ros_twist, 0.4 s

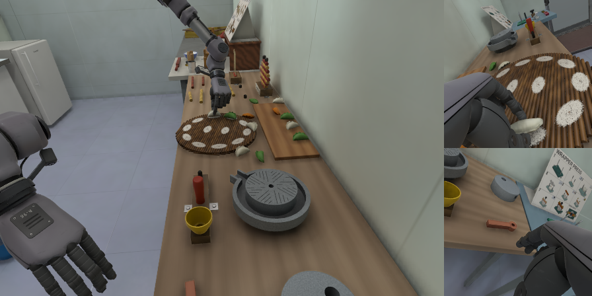R 342 -292 108, 0 0 -100, 100 0 0, 96, tips 15 -12 123, 26 105 124, 5 106 125, -16 106 122, -40 102 103. L 173 446 41, -8 -24 -97, -76 64 -9, 7, tips 15 -31 124, 22 -62 125, 5 -44 68, -11 -41 61, -27 -39 55. Base. Camera 677 -385 483, -42 73 -54, 88 47 -4

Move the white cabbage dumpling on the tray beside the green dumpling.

right_twist: {linear: {x: 0.000, y: 0.000, z: 0.000}, angular: {x: 0.00, y: 0.00, z: 0.00}}
right_gripper: {position: 0.096}
right_thumb: {thumb_x: 0.000, thumb_y: 0.000, thumb_z: 0.000}
right_index: {index_x: 0.000, index_y: 0.000, index_z: 0.000}
right_middle: {middle_x: 0.000, middle_y: 0.000, middle_z: 0.000}
right_ring: {ring_x: 0.000, ring_y: 0.000, ring_z: 0.000}
right_little: {little_x: 0.000, little_y: 0.000, little_z: 0.000}
left_twist: {linear: {x: 0.002, y: 0.000, z: -0.009}, angular: {x: 0.00, y: 0.00, z: 0.00}}
left_gripper: {position: 0.009}
left_thumb: {thumb_x: 0.000, thumb_y: 0.011, thumb_z: 0.001}
left_index: {index_x: 0.000, index_y: -0.013, index_z: 0.003}
left_middle: {middle_x: 0.000, middle_y: 0.000, middle_z: 0.000}
left_ring: {ring_x: 0.000, ring_y: 0.000, ring_z: 0.000}
left_little: {little_x: 0.000, little_y: 0.000, little_z: 0.000}
cmd_vel: {linear: {x: 0.000, y: 0.000}, angular: {z: 0.000}}
